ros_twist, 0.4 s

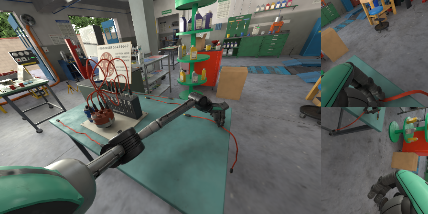R 458 -381 1148, 22 -57 -80, 67 68 -30, 24, tips 15 27 125, 24 66 125, 7 66 125, -10 41 66, -21 39 59. L 686 24 820, -1 -27 -96, -91 40 -10, 0, tips 16 -35 126, 25 -49 125, 4 -47 124, -10 -42 56, -22 -42 51. Base. Head 30 22. Camera 179 46 1234, 70 46 -54, 49 -87 -11

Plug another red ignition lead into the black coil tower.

right_twist: {linear: {x: 0.000, y: 0.000, z: 0.000}, angular: {x: 0.00, y: 0.00, z: 0.00}}
right_gripper: {position: 0.024}
right_thumb: {thumb_x: 0.000, thumb_y: 0.000, thumb_z: 0.000}
right_index: {index_x: 0.000, index_y: 0.000, index_z: 0.000}
right_middle: {middle_x: 0.000, middle_y: 0.000, middle_z: 0.000}
right_ring: {ring_x: 0.000, ring_y: 0.000, ring_z: 0.000}
right_little: {little_x: 0.000, little_y: 0.000, little_z: 0.000}
left_twist: {linear: {x: 0.000, y: 0.000, z: 0.000}, angular: {x: 0.00, y: 0.00, z: 0.00}}
left_gripper: {position: 0.022}
left_thumb: {thumb_x: -0.005, thumb_y: 0.071, thumb_z: 0.019}
left_index: {index_x: 0.007, index_y: -0.063, index_z: 0.008}
left_middle: {middle_x: 0.003, middle_y: -0.059, middle_z: 0.010}
left_ring: {ring_x: 0.000, ring_y: 0.003, ring_z: 0.013}
left_little: {little_x: 0.001, little_y: 0.003, little_z: 0.014}
cmd_vel: {linear: {x: 0.000, y: 0.000}, angular: {z: 0.000}}
head: {pan: 0.00, tilt: 0.00}
